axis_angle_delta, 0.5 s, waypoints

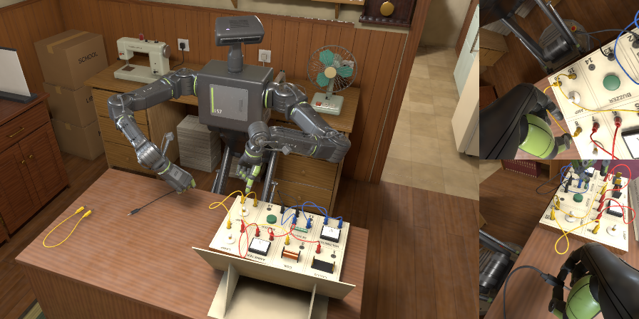R 425 -64 900, -43 -20 -88, 3 97 -24, 1, tips 17 35 106, 19 57 107, 6 45 63, -10 43 56, -22 42 51. L 431 190 957, 55 -7 -83, 81 26 52, 12, tips 15 -27 124, 16 -66 125, 6 -43 74, -10 -40 66, -21 -39 59. Base. Camera 1437 487 1827, -78 -25 -58, -32 95 1

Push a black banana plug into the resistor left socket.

right position: -0.1 7.8 0.1; rotation: -0.04 0.28 -0.96 38.2; gripper: 0.0; thumb: 0.2 1.3 -0.7; index: 0.2 -1.1 -0.6; middle: 0.0 0.0 0.0; ring: 0.0 0.0 0.0; little: 0.0 0.0 0.0
left position: -2.7 -6.6 1.9; rotation: -0.18 -0.36 -0.92 38.7; thumb: 0.0 -0.1 0.0; index: 0.0 -0.1 0.0; middle: 0.0 0.0 -0.1; ring: 0.0 0.0 -0.1; little: 0.0 0.0 -0.1
base: 0.0 0.0 0.0
